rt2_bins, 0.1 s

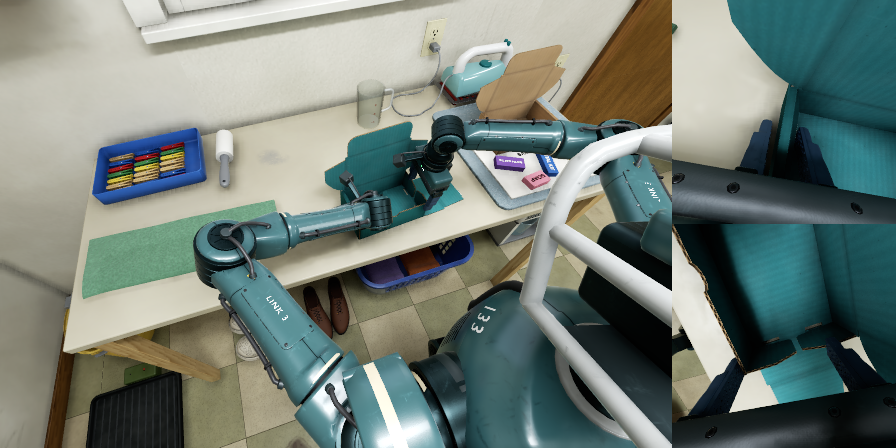R 498 -100 66, 11 1 -99, 99 -1 11, 90. L 524 90 37, 64 4 -77, 6 -100 0, 28. Base. Camera 74 258 705, 52 -15 -84, -31 -95 -2

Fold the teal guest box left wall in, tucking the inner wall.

0 128 128 128 128 128 128 38 128 128 128 128 128 128 229 128 128 128
